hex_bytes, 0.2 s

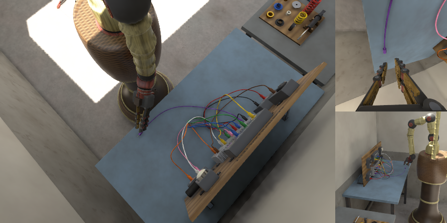R -172 959 196, -19 65 -74, 82 -32 -48, 24. Base. Camera 1046, -4 96 27, 100 4 0

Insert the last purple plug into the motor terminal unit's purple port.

8747998F38567F288BD0C800800800
